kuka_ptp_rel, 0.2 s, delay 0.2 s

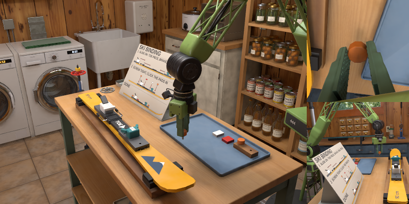R joints -9 32 110 0 38 -126, 773 117 965, -1 0 -100, -71 -70 0, 26. Torso joints 605. Base. Camera 1059 976 1487, -19 -89 -40, -98 22 -2

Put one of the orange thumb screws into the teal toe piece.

PTP_REL {A1 0.97, A2 2.62, A3 -6.63, A4 -0.06, A5 3.97, A6 -14.02}
GRIP(0.0)
